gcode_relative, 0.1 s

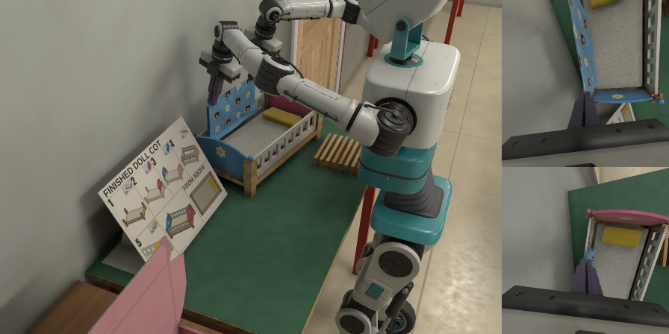R 600 -208 262, 27 -5 -96, -94 20 -27, 2. L 644 11 262, 27 -6 -96, -94 19 -27, 2. Base. Camera -108 1382 1103, 33 -74 -58, -91 -41 0

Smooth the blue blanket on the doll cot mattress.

T1 G91 G1 X1.3 Y-0.4 Z-4.0 A0.0 B0.0 C0.0 S3.7
T2 G91 G1 X1.5 Y0.1 Z-3.5 A0.0 B0.0 C0.0 S3.7
